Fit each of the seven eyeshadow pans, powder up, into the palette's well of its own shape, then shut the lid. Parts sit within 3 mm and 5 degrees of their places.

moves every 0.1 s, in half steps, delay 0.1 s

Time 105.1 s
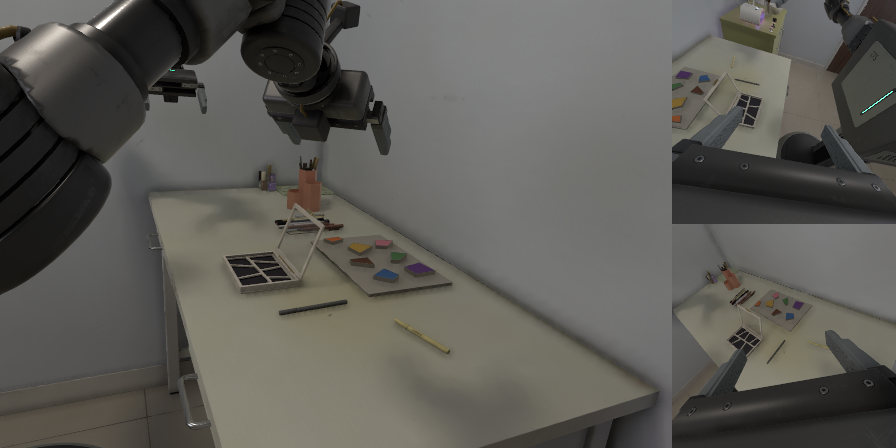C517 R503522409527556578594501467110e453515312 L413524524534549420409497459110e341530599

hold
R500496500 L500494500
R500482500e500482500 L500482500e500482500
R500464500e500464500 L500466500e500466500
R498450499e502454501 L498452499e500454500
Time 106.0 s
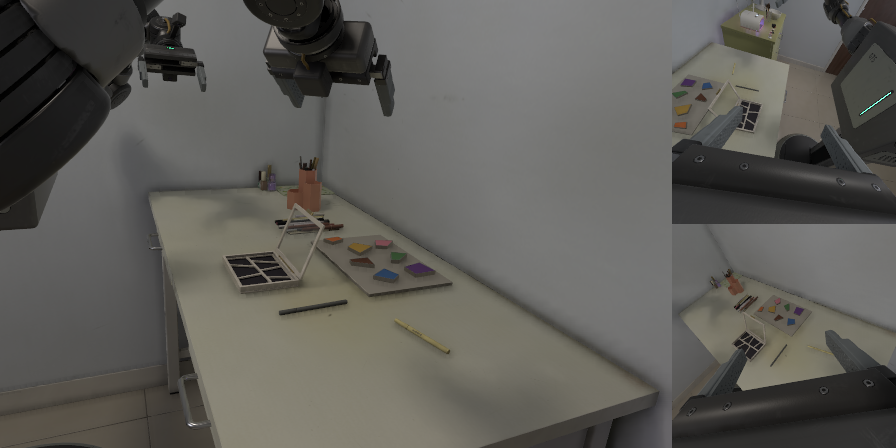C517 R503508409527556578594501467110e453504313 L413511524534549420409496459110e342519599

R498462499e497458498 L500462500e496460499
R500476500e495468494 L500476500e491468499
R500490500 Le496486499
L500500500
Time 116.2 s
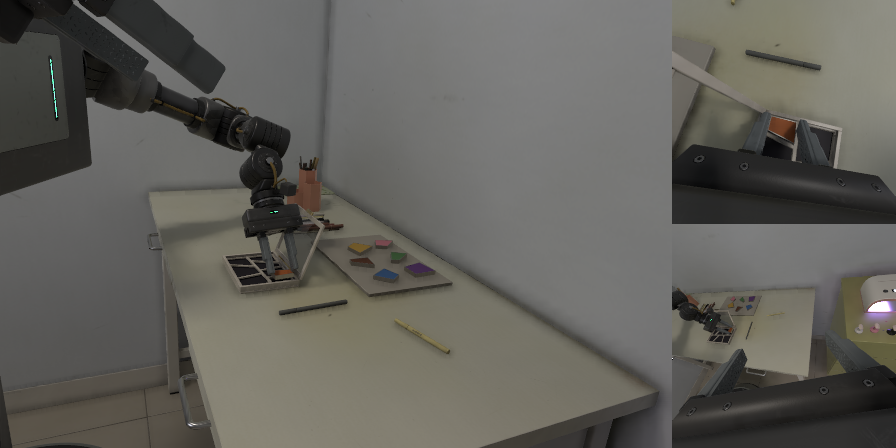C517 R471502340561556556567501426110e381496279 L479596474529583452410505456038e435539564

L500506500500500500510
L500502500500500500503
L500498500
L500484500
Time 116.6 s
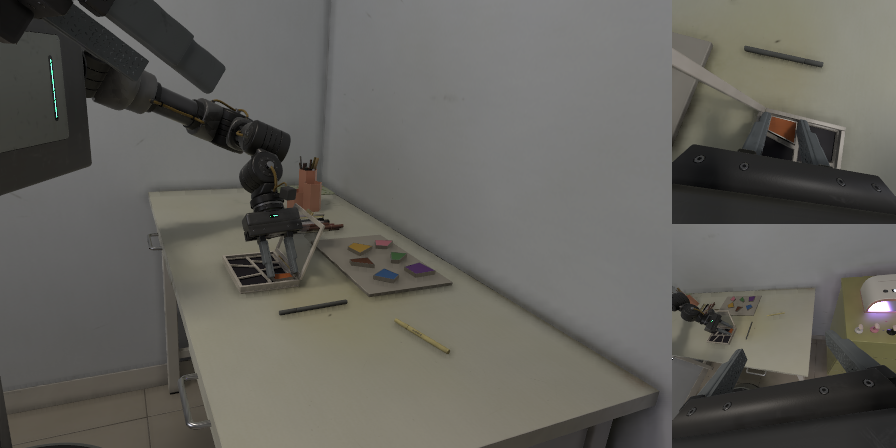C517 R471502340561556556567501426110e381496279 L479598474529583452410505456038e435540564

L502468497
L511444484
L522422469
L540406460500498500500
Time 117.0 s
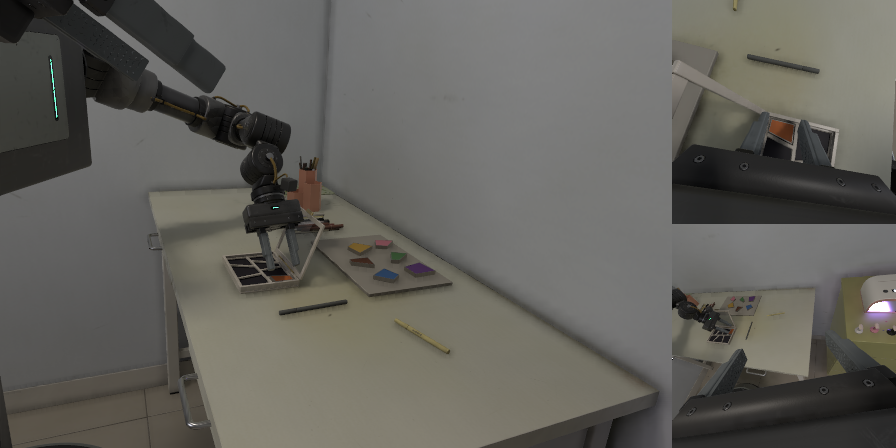C517 R471501340561556556567501426110e381496279 L480592473529583452410506456041e437536563

L560398459503494499500e564432449
L577408473504482501500e562416445
L588420492506466502518e554398450
L594442519508450503500e541398458
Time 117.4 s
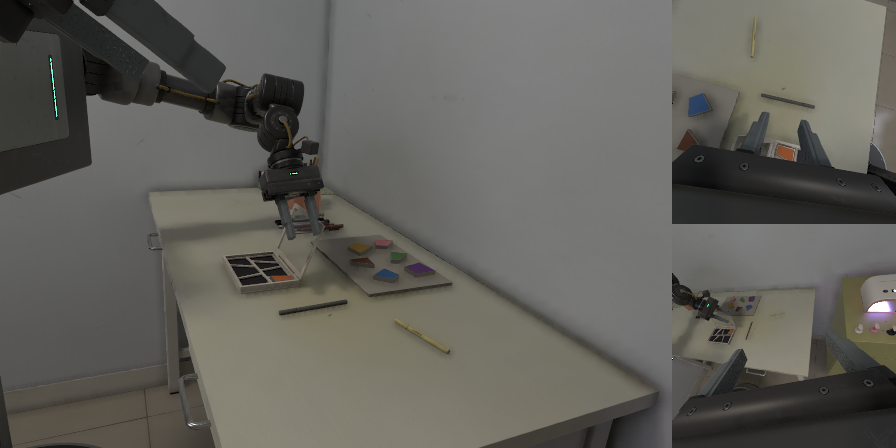C517 R471502340561556556567501426110e381496279 L492572465532583454413506451041e450523553

L601456540509440501500e531408466
L605480563506434502500e520438470
L604498582502432501500e511468481
L601520596498428503500
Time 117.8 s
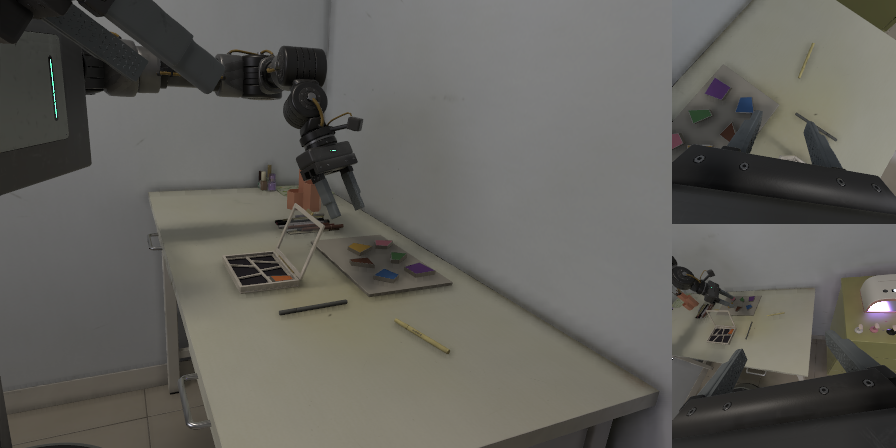C517 R471502340561556556567501426110e381496279 L512563473544586474439508421059e457505546

L591538601494430505500
L578556602492440504500
L568568598492452504500
L558582591494472501500
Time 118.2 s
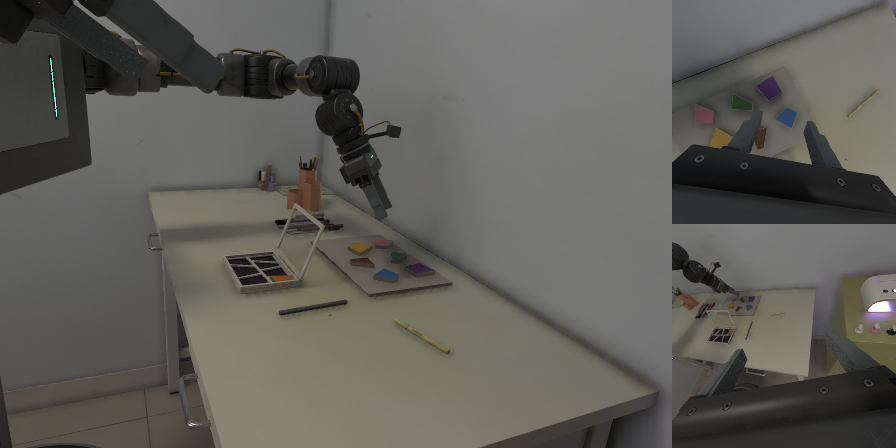C517 R471502340561556556567501426110e381496279 L531569493549587493482502402059e458506543

L548588582497488501500
L533584564
L519572542
L509552523
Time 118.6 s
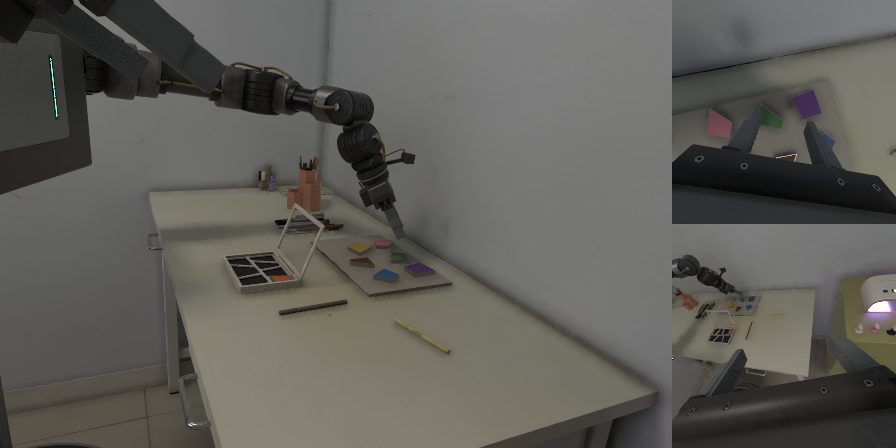C517 R471502340561556556567501426110e381496279 L541584508548588497495499400059e457515544

L502534511
L501518503
L499512502
L500506500
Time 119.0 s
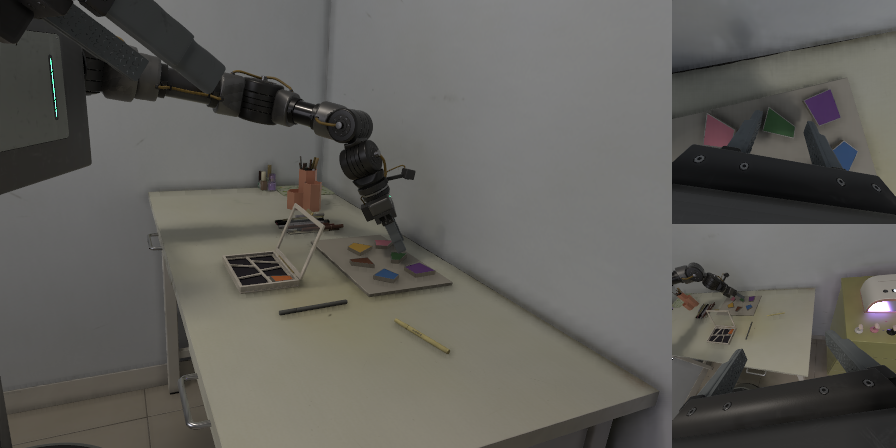C517 R471502340561556556567501426110e381496279 L543593512548587497495500400059e456519543

hold
hold
hold
L498508503
L497516505502498501500
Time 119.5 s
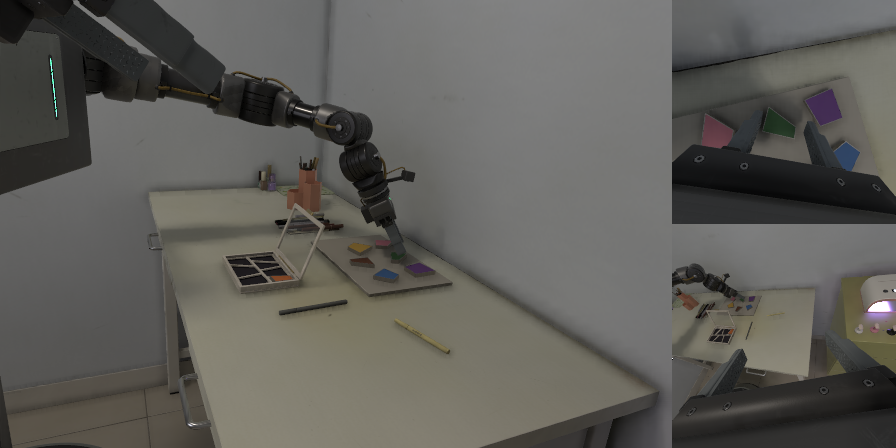C517 R471502340561556556567501426110e381496279 L543594512549587497495500400059e456519543

L497520505
L497518501
L498514499
L500508500500500500485
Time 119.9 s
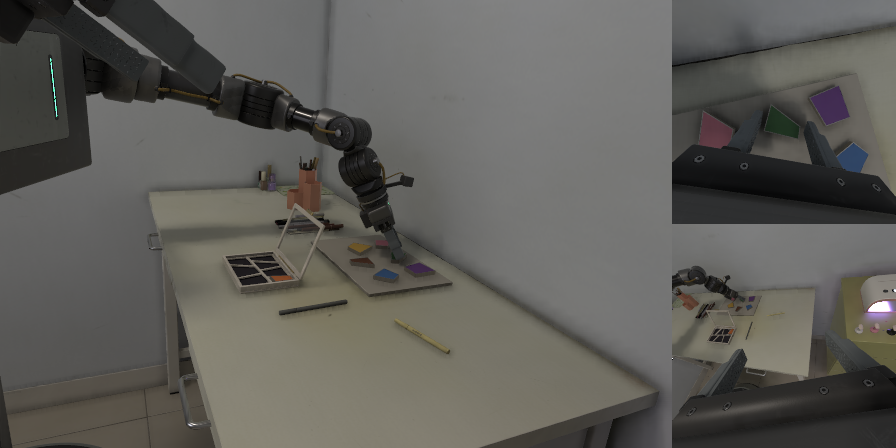C517 R471502340561556556567501426110e381496279 L542598513548588498496500400059e456521543

hold
hold
hold
L500498500
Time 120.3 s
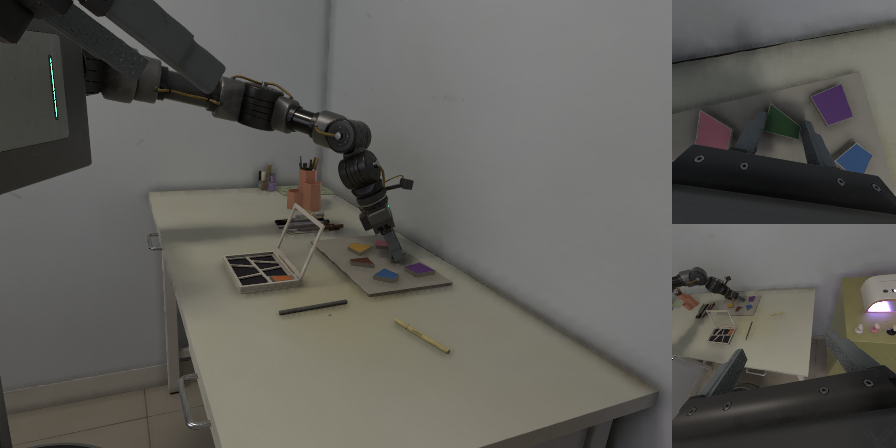C517 R471502340561556556567501426110e381496279 L542599513548588498496500400049e456522543

L500484500
L497466501
L482440502
L462422503500502500500
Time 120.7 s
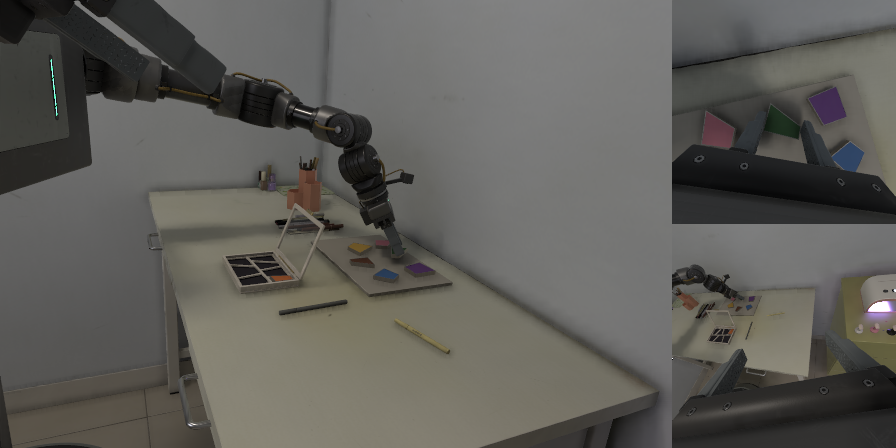C517 R471502340561556556567501426110e381496279 L542596513548588498496500400049e456520543

L440410500500506500500
L421408494502512501500
L408412485503526499500
L402418476504542501500
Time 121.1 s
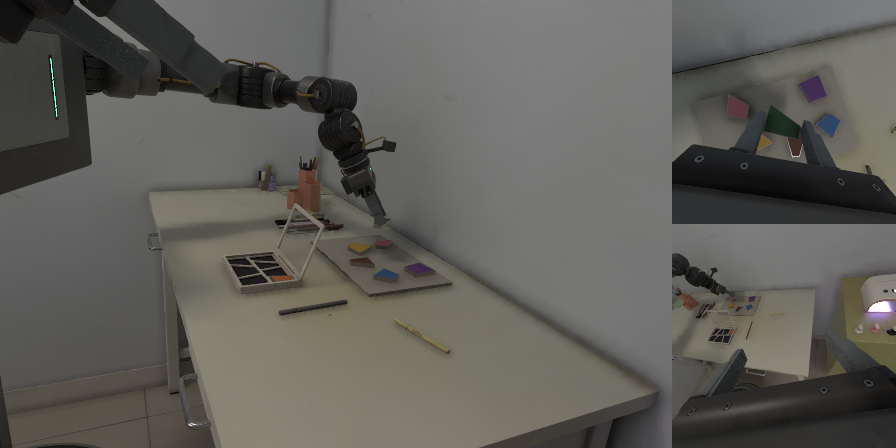C517 R471502340561556556567501426110e381496279 L528576512549587496489501401049e451512554

L396426472506554502500
Re502500501 L390438466505560503500e458454551
L384452464503562502500e454458549
Re500500500 L378464465502562501500
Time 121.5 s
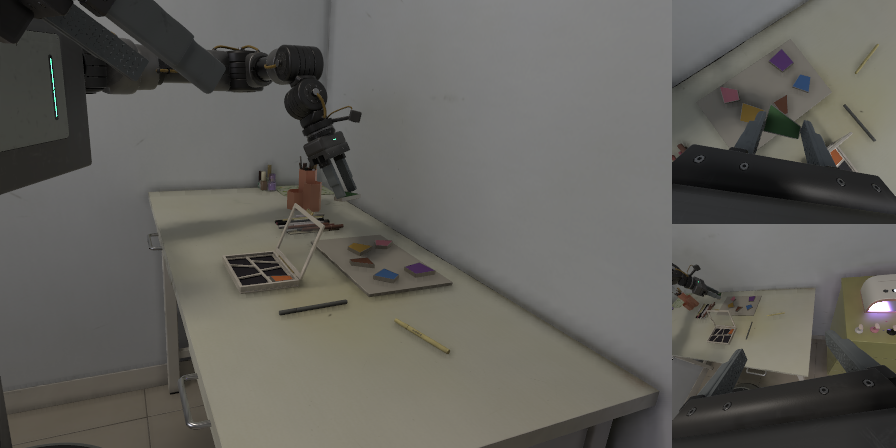C517 R471502340561556556567501426110e381496279 L507561506545587482453505412049e442503566

L377486471502562501500
L382506477499558502500
L395538491499552502500
L406560499497546501500
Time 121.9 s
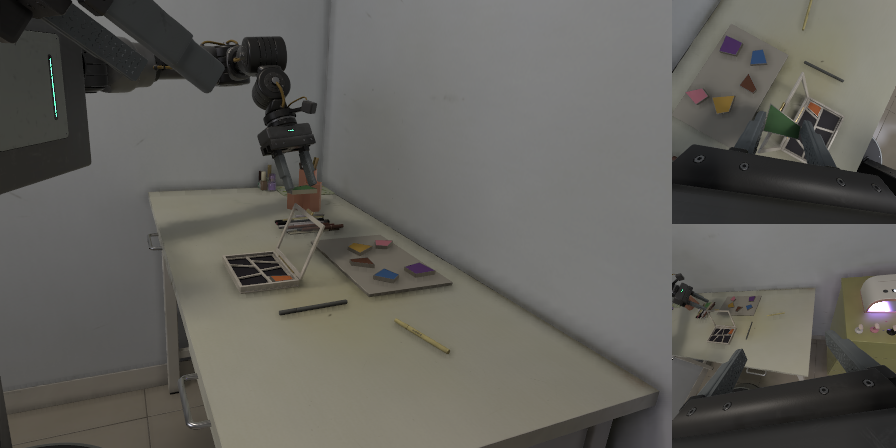C517 R471502340561556556567501426110e381496279 L485559500536588468425507435049e432501576

L422586507497532501500
L438602513497520501500
L457608514
L473602511
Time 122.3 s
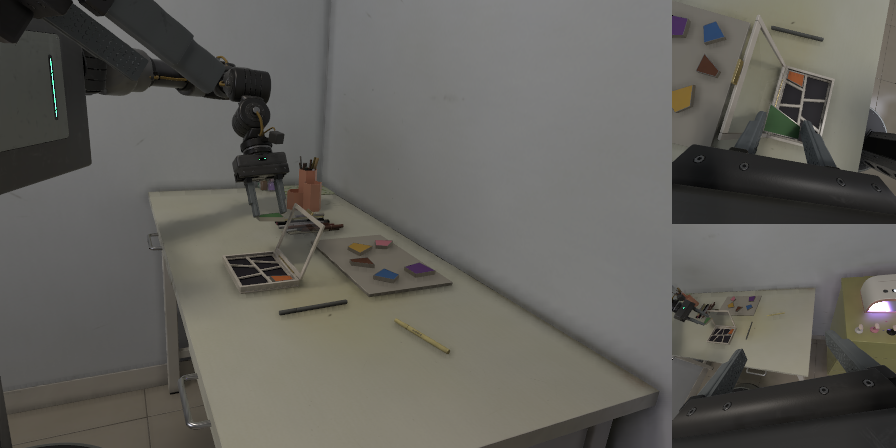C517 R471502340561556556567501426110e381496279 L469575501527587459411506455049e421509583

L487578508
L495552504
L497532501
L497520501
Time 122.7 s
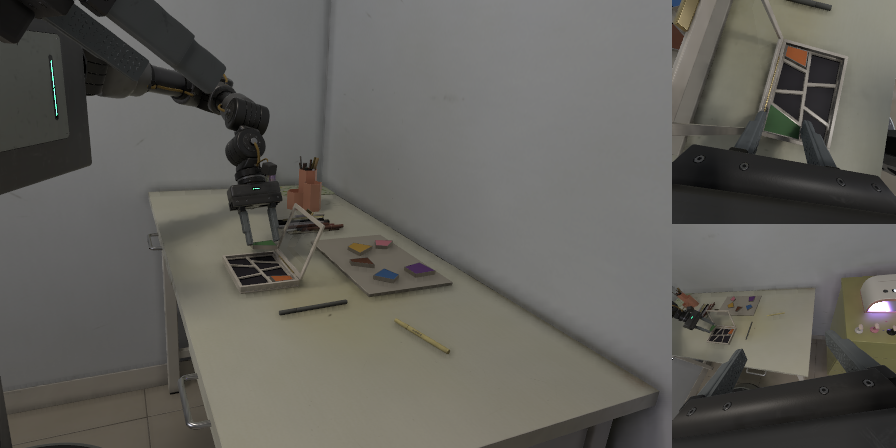C517 R471502340561556556567501426110e381496279 L465593502526587458410505456049e418517584

L500510500
hold
L500500500
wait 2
L500506500
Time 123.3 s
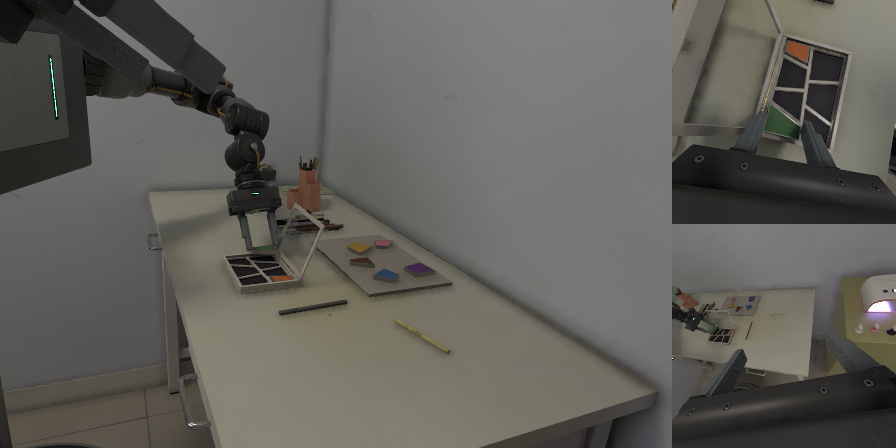C517 R471502340561556556567501426110e381496279 L465595503526587458411506456049e418519584

L500514500
L500516500
L500514500
L500512500
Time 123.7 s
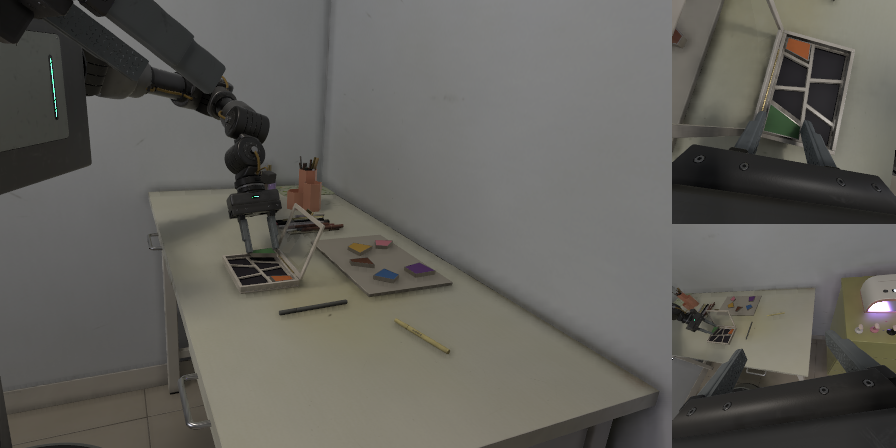C517 R471502340561556556567501426110e381496279 L465597503526587458410506456049e418520583

L500508500500500500510
L500502500500500500503
L500496500
L503486499
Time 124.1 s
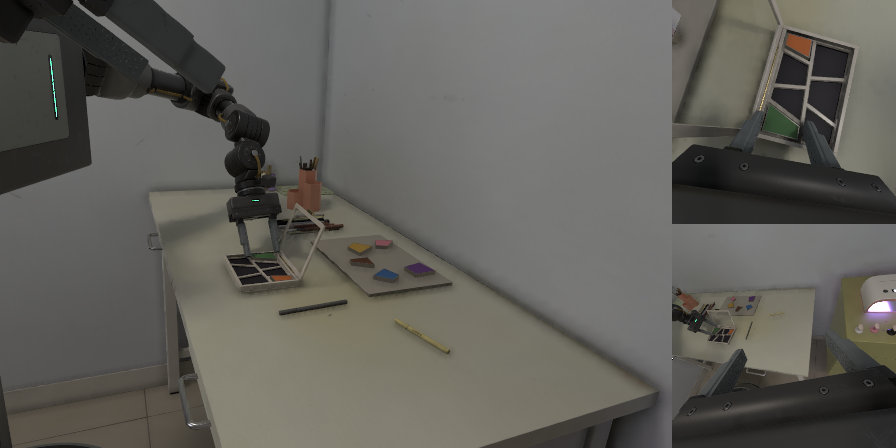C517 R471502340561556556567501426110e381496279 L465599503526587458411506456055e418520583

L501468498
L502440497502494501500
L508416491502486501500
L522398479502468501500
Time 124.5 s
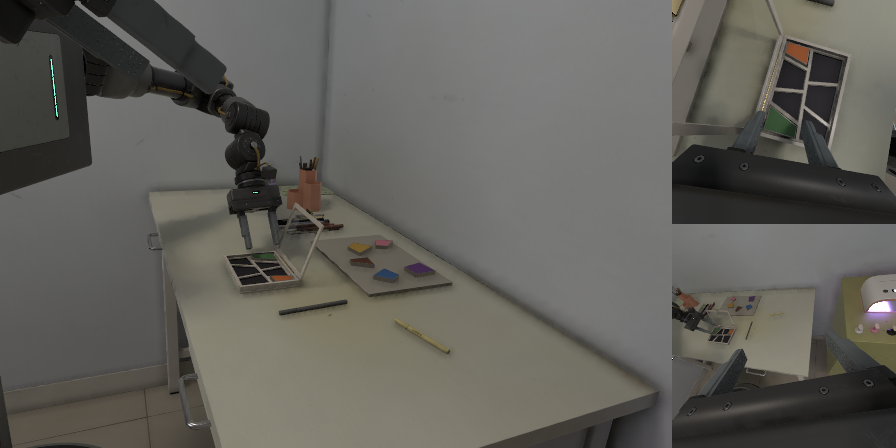C517 R471502340561556556567501426110e381496279 L465592502526587459411505454052e418518584

L535392466502448501500
L556404458499430502500e602436429
L572422455496420502500e617410401
L587444458496414502500e612384380
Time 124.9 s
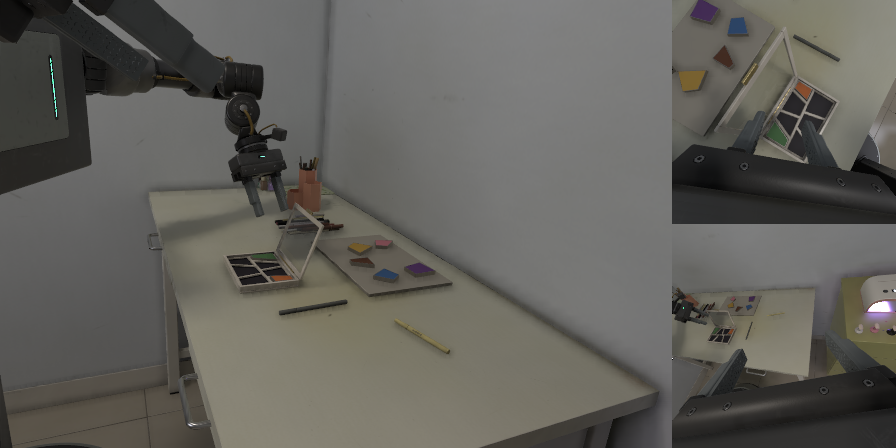C517 R471501340561556556567501426110e381496279 L471573498536588468426505433052e431508576

L597458462496410502500e597374370
L601482473493412503500e574390364
L607498479493412503500e560406357
L607516489494412501500e552444361
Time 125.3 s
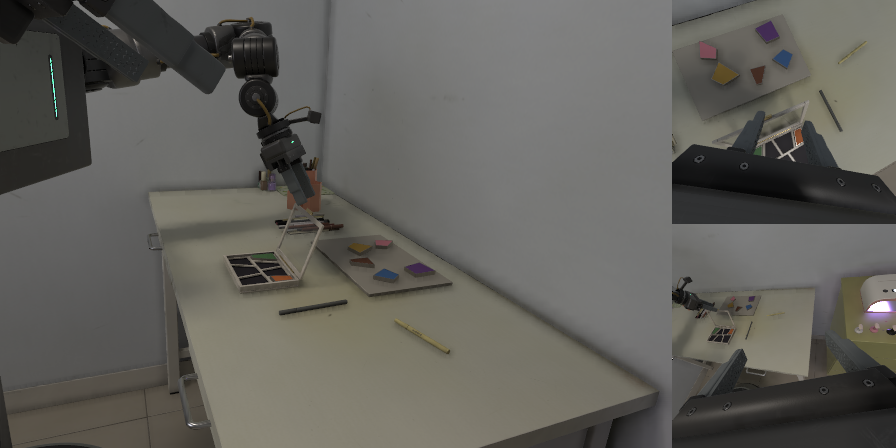C517 R471502340561556556567501426110e381496279 L489563490547588490478501402052e451485551

L605528492496410502500e549488362
L597544494499410502500e547524362
L587554494502416501500e540548360
L574556495503430499500
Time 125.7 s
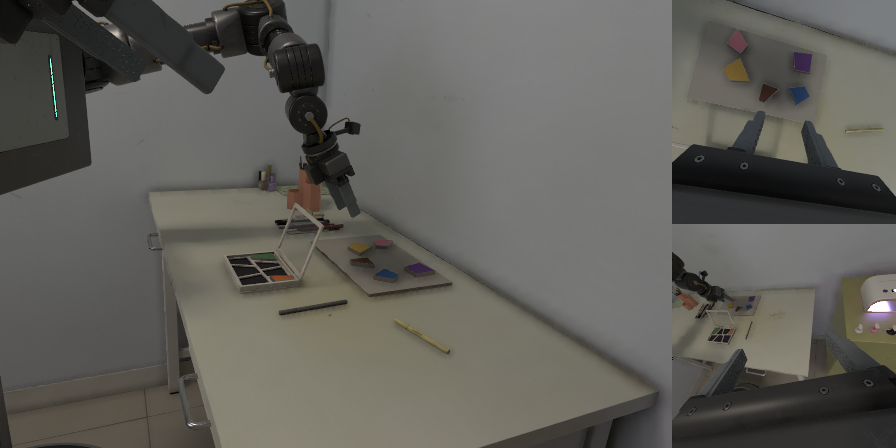C517 R471502340561556556567501426110e381496279 L513568488541589520548497412052e462480523

L560558498506444499500
L554560499506454499500
L547562499506466499500
L541568497503478499500
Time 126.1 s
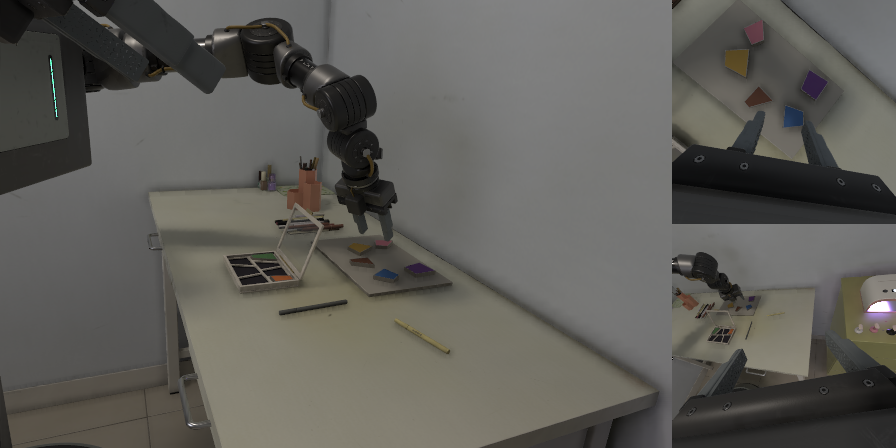C517 R471502340561556556567501426110e381496279 L527580487528588538580500441052e467494498

L531564497503488499500
L520550499501494498500
L510532500
L504520501
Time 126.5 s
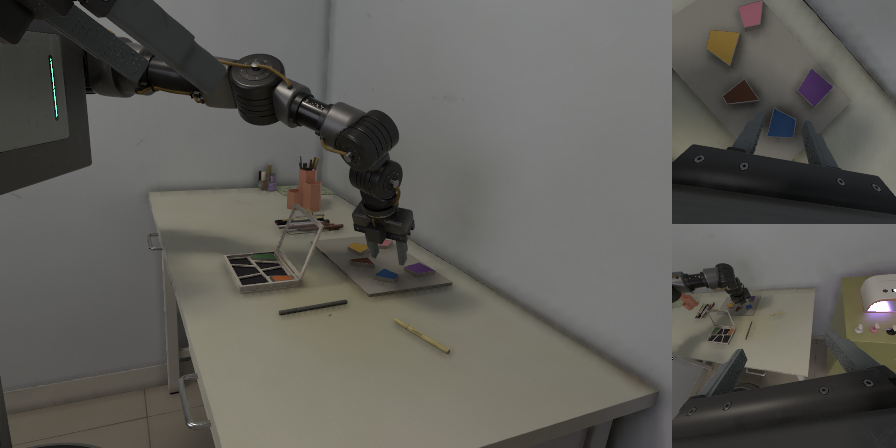C517 R471502340561556556567501426110e381496279 L533592487523588542587501450052e465511481

L501512498
hold
L500502500
hold
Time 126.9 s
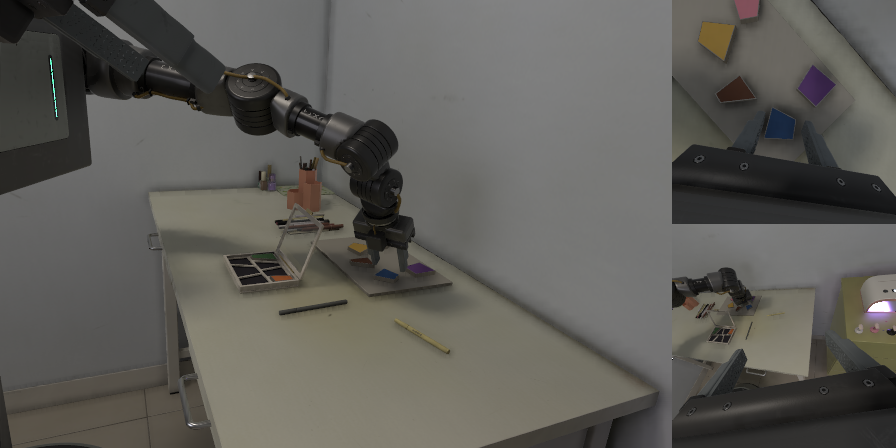C517 R471502340561556556567501426110e381496279 L534595486524588542587500450052e464514479

hold
hold
L501508503
L499514504
L498518503
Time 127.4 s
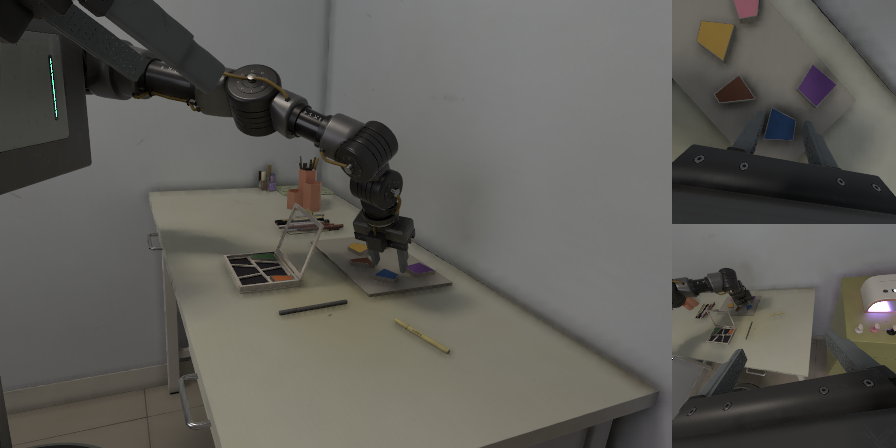C517 R471502340561556556567501426110e381496279 L534596487524588542587500450052e464514479

L499514502
L500512500
L500506500500500500484
hold
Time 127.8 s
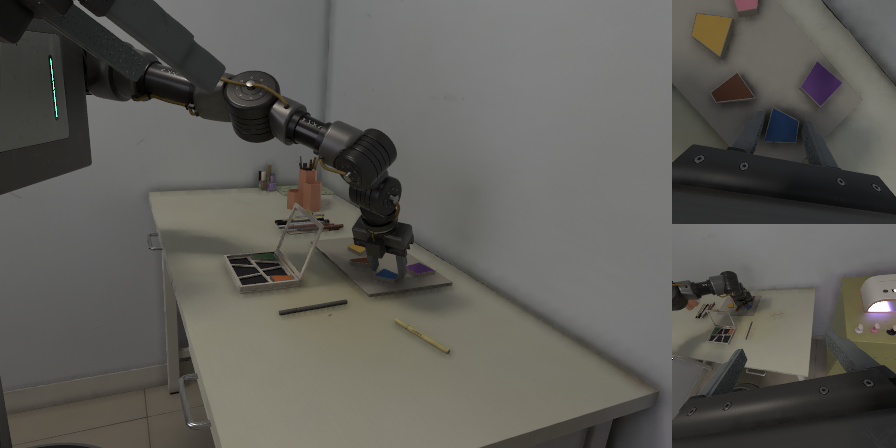C517 R471502340561556556567501426110e381496279 L534599487524588542587500450052e464517478

hold
L502500501
L502498501
L500486500
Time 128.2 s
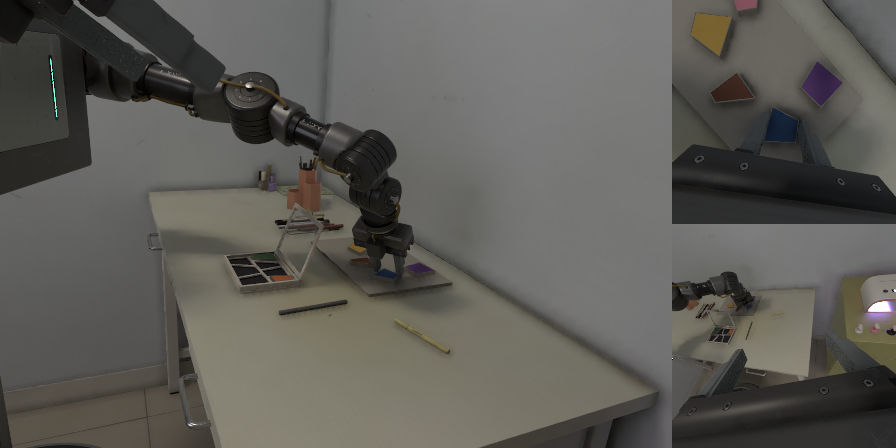C517 R471502340561556556567501426110e381496279 L534599487524588542587500450042e464518478

L498468499500502500500
L492440494500508500500
L482418488500516500500
L469408478500532500500
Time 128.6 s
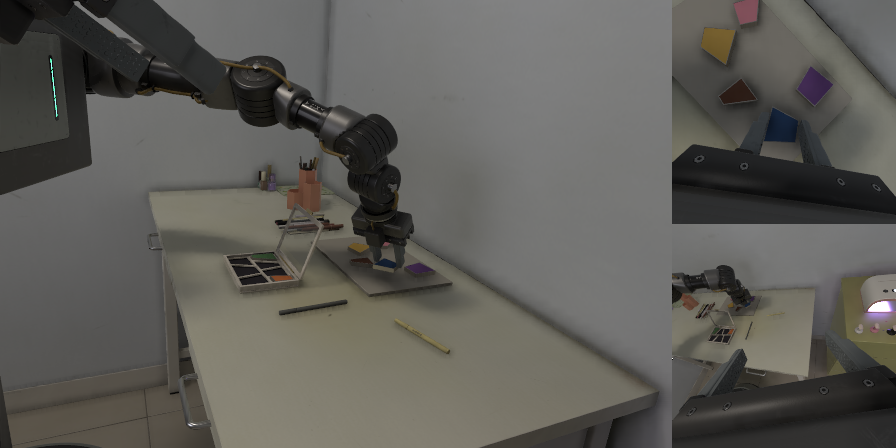C517 R471502340561556556567501426110e381496279 L533590486526587541585500447042e466510483

L458414473501546503500
L447422471501560503500
L440430471501572503500
L431436474501580503500
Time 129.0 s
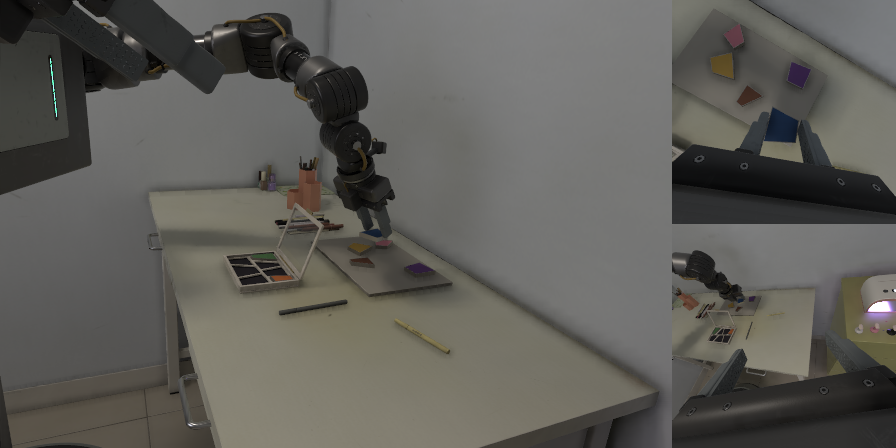C517 R471502340561556556567501426110e381496279 L525575481537587533566501424042e467490502

L423444478502582504500e472432600
L414454484503584502500e468448602
L406468491502584501500e466472610
L404484502501584503500e462498622
